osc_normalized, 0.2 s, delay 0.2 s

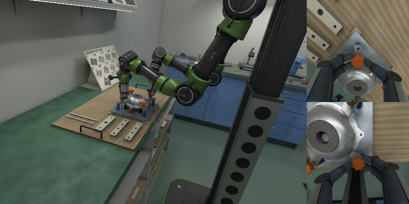R 443 -72 112, -1 -1 -100, 0 -100 1, 23, tips 0 -21 144, 12 19 145, -12 20 146. L 571 57 113, 0 1 -100, 65 -76 -1, 24, tips 0 22 144, 12 -19 146, -12 -19 146. Base. Camera 142 983 560, 23 -88 -41, -94 -31 12

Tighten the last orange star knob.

[0.003, 0.004, 0.000, -0.003, -0.002, -0.478, 0.86, 0.000, -0.030, 0.013, 0.000, 0.029, 0.011, 0.000, 0.035, 0.013, -0.004, 0.002, -0.002, 0.002, 0.004, -0.478, 0.85, 0.000, 0.039, 0.014, 0.000, -0.035, 0.013, 0.000, -0.032, 0.013, 0.000, 0.000, 0.000]
